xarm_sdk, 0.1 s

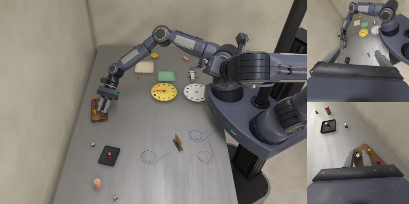R 643 -425 45, 63 51 -58, 63 -78 0, 26. L 388 55 556, -10 -74 -67, -77 48 -42, 110. Base. Camera 850 548 1108, -32 -61 -72, -88 47 0
right.set_servo_cartesian([642.9, -425.4, 45.1, -179.9, -54.8, 38.8])
right.set_gripper_position(201)
left.set_servo_cartesian([388.1, 55.3, 556.2, -148.0, -38.0, -142.8])
left.set_gripper_position(850)
base.move(0.0, 0.0, 0.0)

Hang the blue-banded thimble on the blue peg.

right.set_servo_cartesian([642.9, -425.7, 45.8, -179.9, -54.8, 38.8])
right.set_gripper_position(77)
left.set_servo_cartesian([388.1, 55.2, 556.2, -147.9, -38.0, -142.8])
base.move(0.1, -0.1, 0.0)
